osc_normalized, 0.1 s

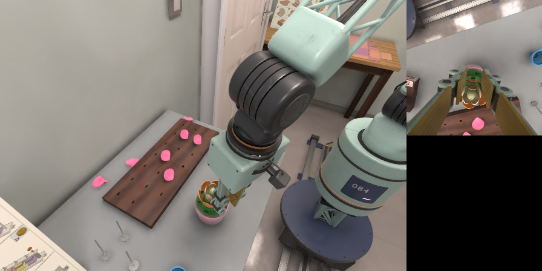R 614 -420 136, -4 -10 -99, 91 -42 0, 33. Camera 907 -343 636, -65 -33 -68, -48 88 3

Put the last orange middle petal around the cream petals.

[-0.003, 0.004, -0.004, 0.000, 0.000, 0.000, 0.63]
